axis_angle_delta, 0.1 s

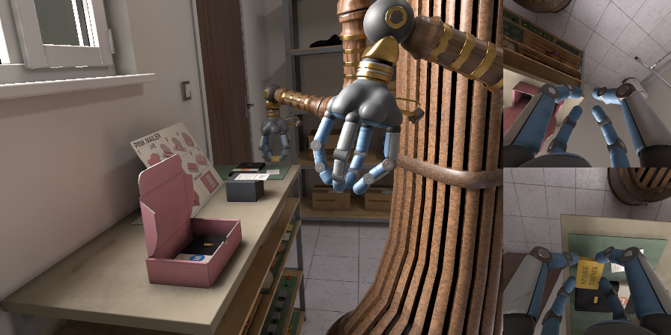R 232 -649 58, 0 0 -100, 95 32 0, 60, tips 0 -35 177, 36 -2 177, 3 44 179, -41 -3 178. L 417 354 241, 31 1 -95, -67 71 -22, 36, tips 0 28 179, 28 0 179, 0 -28 178, -28 0 179. Base. Camera 735 966 454, -22 -94 -25, -96 25 -8

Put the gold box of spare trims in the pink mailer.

right position: -0.2 0.1 1.6; rotation: 0.87 0.49 -0.02 0.2; gripper: 4.5; thumb: 0.1 0.0 0.0; index: -0.7 0.4 -0.3; middle: -0.3 -1.4 -0.5; ring: 0.9 0.9 -0.3
left position: 0.0 0.0 0.0; rotation: -0.99 0.11 -0.03 0.1; gripper: 3.6; thumb: 0.0 0.0 0.0; index: 0.0 0.0 -0.1; middle: 0.0 0.0 0.0; ring: 0.0 0.0 0.0
base: 0.0 0.0 0.0
